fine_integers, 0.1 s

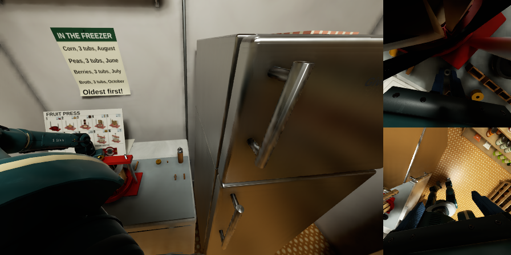R 282 -176 516, 0 1 -100, -9 -100 -1, 110. L 186 689 29, 0 0 -100, -90 43 0, 15. Base. Head 34 34. Camera 103 50 586, 69 47 -55, 56 -83 0
28234,-17634,51558,-31331,1460,40,11000,18592,68864,2890,-16819,26494,-24,1473,0,0,0,5951,5862

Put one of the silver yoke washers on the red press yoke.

28211,-17647,51580,-31330,1458,36,11000,18592,68864,6891,-16822,26491,-31,0,5,-9,1,5932,5863
